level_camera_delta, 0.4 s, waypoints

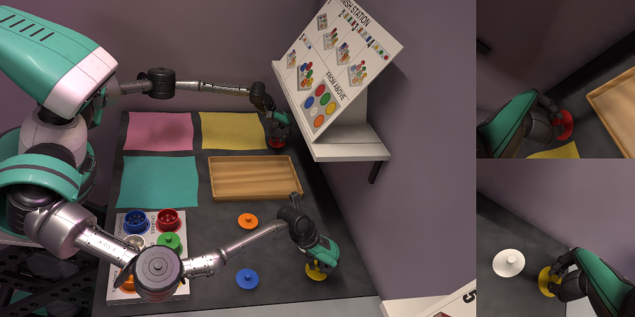R 298 869 623, 0 100 0, 100 0 -2, 9, tips 15 35 124, 24 58 125, 7 60 125, -10 42 56, -22 42 51. L 236 867 1185, 0 100 2, -97 0 -23, 9, tips 15 -32 125, 23 -54 125, 7 -59 125, -9 -41 57, -21 -41 51. Base. Camera 1694, 6 64 77, 100 -10 0

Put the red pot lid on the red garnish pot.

R464465498500500500491t501514495i498494498m499493496r500502499l501499500 L474466482500500500491t501490497i500503499m499507497r499497498l500500500 B500500500
